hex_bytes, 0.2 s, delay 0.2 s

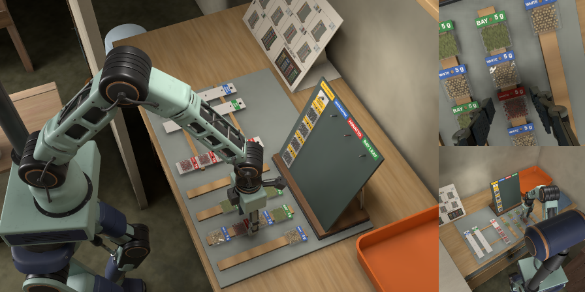R 40 1241 674, 1 100 0, 37 0 -93, 57. Base. Camera 1303, -2 80 60, 100 3 0

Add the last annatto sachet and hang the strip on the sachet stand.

7F47FA842800800800964800800800
